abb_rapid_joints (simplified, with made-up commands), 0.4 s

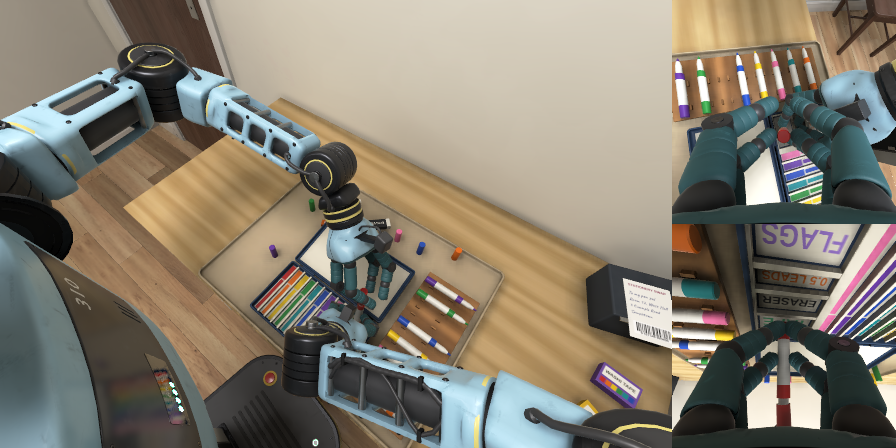R joints 94 25 -131 134 30 -69 23, 352 -53 830, 49 15 -86, -30 95 0, 0, tips 19 -5 131, 19 8 131, -19 12 131, -19 -13 131. L joints 84 33 -99 106 -72 48 -119, 387 -54 923, -17 -61 -77, -98 7 16, 10, tips 19 13 131, 19 -13 131, -19 -15 131, -19 15 131. Torso joints 692. Base. Camera 225 -176 1431, 35 43 -83, 75 -67 -3
T_ROB_R: MoveAbsJ [94.4,24.7,-130.8,134.4,30.1,-68.8,22.6], v10, fine, tool0;
T_ROB_R: g_MoveTo 0.0;
T_ROB_R: Set_thumb [18.6,-5.1,130.9];
T_ROB_R: Set_index [18.6,8.0,130.7];
T_ROB_R: Set_middle [-18.6,12.2,131.3];
T_ROB_R: Set_ring [-18.6,-13.3,131.4];
T_ROB_L: MoveAbsJ [84.0,32.6,-98.6,105.8,-71.9,48.3,-118.9], v10, fine, tool0;
T_ROB_L: g_MoveTo 9.5;
T_ROB_L: Set_thumb [18.6,12.9,131.1];
T_ROB_L: Set_index [18.6,-12.8,130.6];
T_ROB_L: Set_middle [-18.6,-14.9,131.1];
T_ROB_L: Set_ring [-18.6,14.7,130.9];
Set_torso [691.9];
Set_base [0.0,0.0,0.0];

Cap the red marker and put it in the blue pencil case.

T_ROB_R: Set_thumb [18.6,-3.0,130.0];
T_ROB_R: Set_index [18.6,4.7,129.5];
T_ROB_R: Set_middle [-18.6,5.8,129.2];
T_ROB_R: Set_ring [-18.6,-6.6,129.2];
T_ROB_L: MoveAbsJ [85.4,33.0,-97.1,106.2,-70.6,50.2,-118.4], v50, fine, tool0;
T_ROB_L: g_MoveTo 15.7;
T_ROB_L: Set_thumb [18.6,15.7,131.2];
T_ROB_L: Set_index [18.6,-16.1,131.3];
T_ROB_L: Set_middle [-18.6,-16.2,131.6];
T_ROB_L: Set_ring [-18.6,16.0,131.5];
Set_base [-0.2,0.1,0.0];
